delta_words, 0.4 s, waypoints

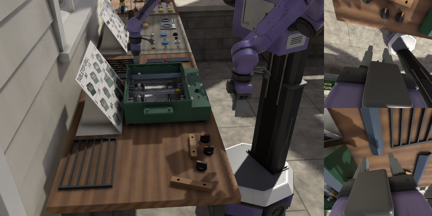R -152 729 1618, 0 100 0, -5 0 100, 60. L 255 617 952, 0 100 0, -5 0 100, 32. Base. Camera 814, -1 53 84, 100 2 0

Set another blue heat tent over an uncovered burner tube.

R left 12 down 6 near 1 tipaway 0 open 5 L right 0 B500500500
